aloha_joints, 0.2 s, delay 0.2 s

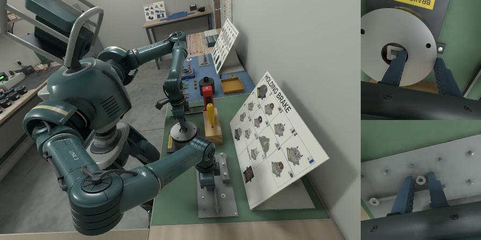R joints 94 40 -118 99 -91 65 -128, 458 -193 18, 0 0 -100, -12 99 0, 23. L joints 94 32 -106 124 -95 76 -82, 334 83 80, 1 0 -100, -11 99 0, 45. Torso joints 423. Base. Camera 526 -527 637, -24 73 -64, 97 14 -20
[1.641, 0.551, -1.853, 2.156, -1.663, 1.330, -1.428, 0.41, 1.643, 0.695, -2.057, 1.728, -1.587, 1.128, -2.234, 0.21, 0.423, 0.000, 0.000, 0.000]

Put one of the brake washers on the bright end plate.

[1.640, 0.548, -1.853, 2.157, -1.663, 1.330, -1.424, 0.54, 1.642, 0.698, -2.057, 1.730, -1.588, 1.128, -2.234, 0.12, 0.423, 0.000, 0.000, 0.000]
